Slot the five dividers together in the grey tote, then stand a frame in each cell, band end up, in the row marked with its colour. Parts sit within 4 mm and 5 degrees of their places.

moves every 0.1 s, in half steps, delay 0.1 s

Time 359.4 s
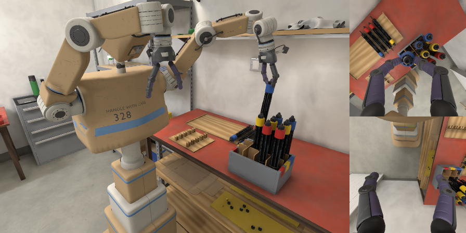C522 R490543420500600500574500568126t500426646i500574647e433494407 L604551463525597502510500400025t500521645i500479646e532497483

hold
hold
L494498500501500497500
L494498500501500493500
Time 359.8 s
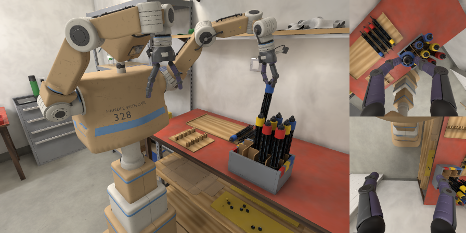C522 R490543420500600500574500568126t500426646i500574647e433494407 L604551463525597502510500400025t500521645i500479646e532497483

L492498501503500488500
L492496501503500486500
L491496499503500486500
L494496500502500488500
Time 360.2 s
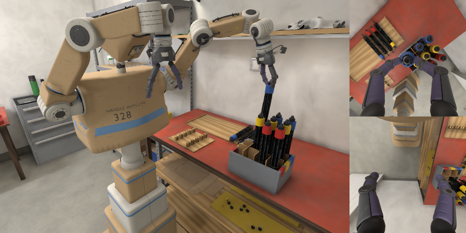C522 R490543420500600500574500568126t500426646i500574647e433494407 L604551463531595504510500400025t500521646i500479646e526496476

L496496502
hold
hold
hold
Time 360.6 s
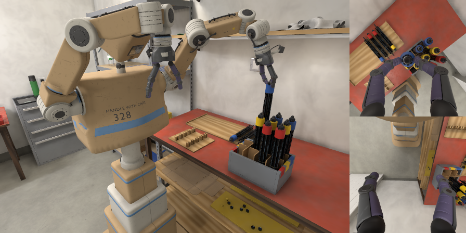C522 R490543420500600500574500568126t500426646i500574647e433494407 L604551463536593504510501400025t500521646i500479646e523497472

hold
hold
L494494500
L496494500
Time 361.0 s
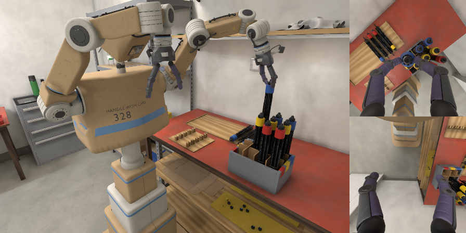C522 R490543420500600500574500568126t500426646i500574647e433494407 L604551463536593504510501400025t500521646i500479646e523497472

hold
L496496500
hold
hold
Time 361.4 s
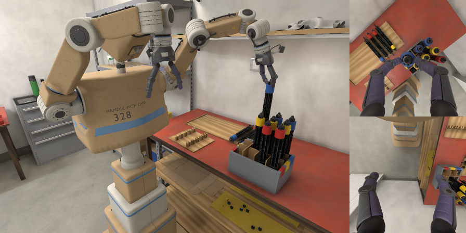C522 R490543420500600500574500568126t500426646i500574647e433494407 L604551463536593504510501400025t500521646i500479646e523497473

hold
hold
hold
hold
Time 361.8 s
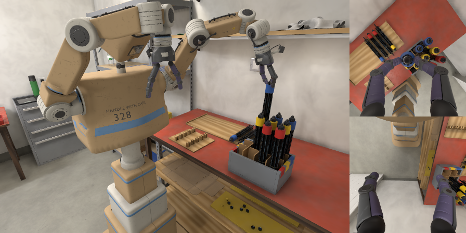C522 R490543420500600500574500568126t500426646i500574647e433494407 L604551463536593504510501400025t500521646i500479646e523497472

hold
hold
L494504496
L492516491501500497500
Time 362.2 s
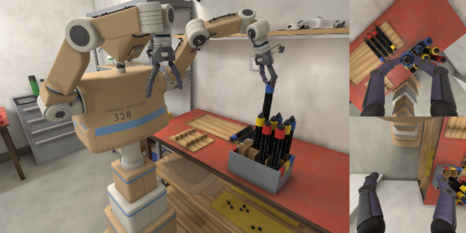C522 R490543420500600500574500568126t500426646i500574647e433494407 L604551463536593504510501400025t500521646i500479646e523497472

L491536489
L491554489
L493572494
L495584498
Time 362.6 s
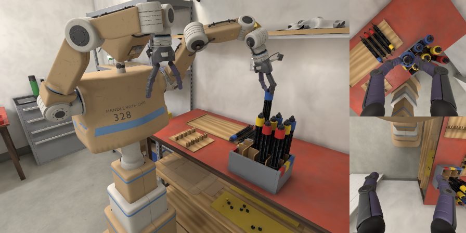C522 R490543420500600500574500567126t500426646i500574647e433494407 L603560460537593505510501400025t500521646i500479646e520500466

L494586502
L494580502
L494566502
L496550500
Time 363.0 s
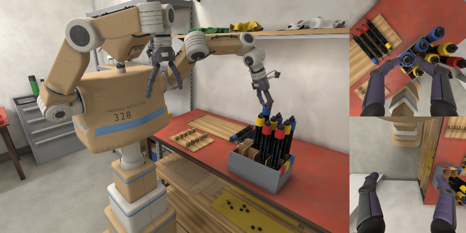C522 R490543420500600500574500568126t500426646i500574647e433494407 L603578460537593505510501400025t500521646i500479646e520509458

L496532500
L496520500
L496510502
L496506502
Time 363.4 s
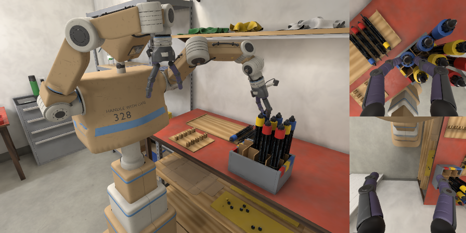C522 R490543420500600500574500568126t500426646i500574647e433494407 L603586460537593505510501400025t500521646i500479646e521513455

hold
hold
L497500499t500480492i500530486
Lt500493498i500511497
Lt500501500i500499500
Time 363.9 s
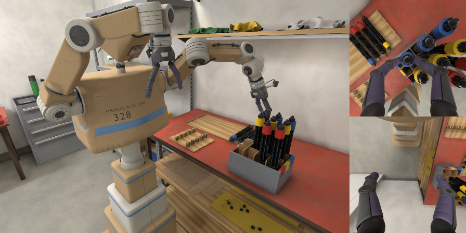C522 R490543420500600500574500567126t500426646i500574647e433494407 L603586460537593505510501400025t500521645i500479646e521514454

Lt500503500i500497500
L496498502t500505500i500496500
Lt500506500i500495500
hold
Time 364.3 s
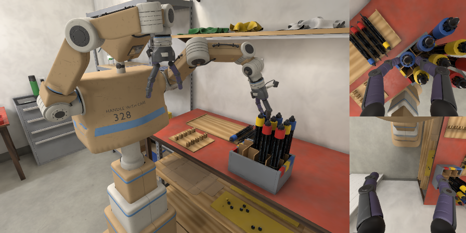C522 R490543420500600500574500568126t500426646i500574647e433494407 L603587460537593505510501400032t500524646i500476646e521514454

L496494500t500502500i500498500
hold
hold
hold
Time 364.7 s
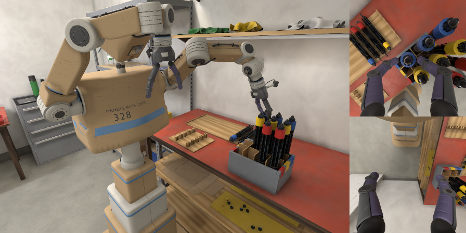C522 R490543420500600500574500568126t500426646i500574647e433494407 L603586460537593505510501400040t500529646i500472646e521514454

hold
hold
L498496501
hold
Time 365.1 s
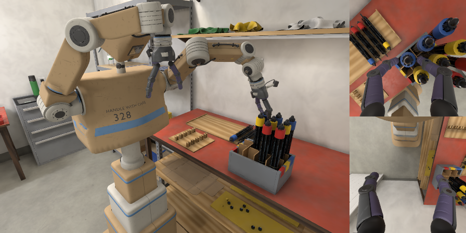C522 R490543420500600500574500568126t500426646i500574647e433494407 L603586460537593505510501400040t500529646i500472646e521514454

hold
hold
hold
Le502494506
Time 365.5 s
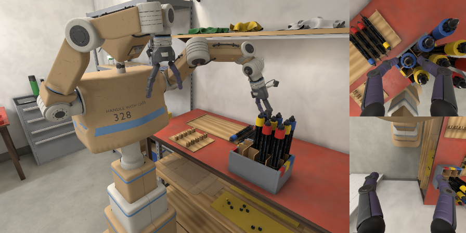C522 R490543420500600500574500568126t500426646i500574647e433494407 L603586460537593505510501400040t500529646i500472646e521514454

Le500486511
L494494502e499480513
L490476502e493478514
L485454500
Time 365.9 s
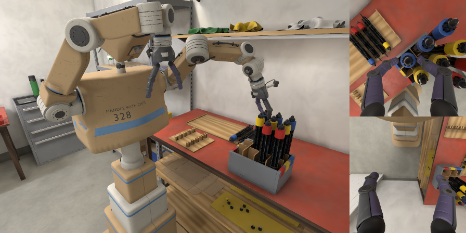C522 R490543420500600500574500568126t500426646i500574647e433494407 L603586460537593505510501400040t500529646i500472646e521511456

L481438501
L481432510499502503500
L485444530496502506500
L492462553493504509500
